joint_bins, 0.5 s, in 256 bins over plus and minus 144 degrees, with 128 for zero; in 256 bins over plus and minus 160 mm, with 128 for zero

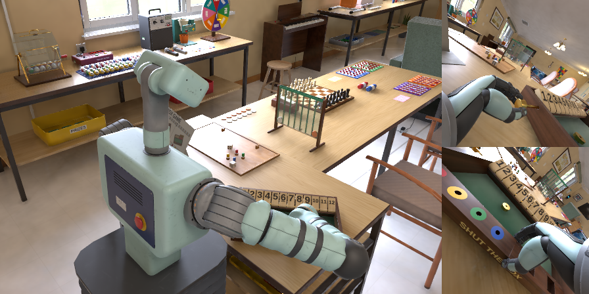R joints 48 57 -72 106 51 -45 49, 448 -159 31, 0 0 -100, 79 61 0, 34, tips 13 16 104, 20 63 105, 5 63 105. L joints 16 53 -70 107 95 61 4, 403 167 46, 60 -77 -21, -79 -62 0, 15, tips 13 -25 104, 21 -52 105, 6 -52 105. Torso joints 304. Base. Camera -421 -702 973, 59 63 -50, 73 -68 1

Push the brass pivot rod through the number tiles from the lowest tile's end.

128 128 128 128 128 128 128 61 128 128 128 128 128 128 128 128 128 129 126 128 127 129 128 127 1 128 128 128 128 128 128 128 128 128 128 128 128 128
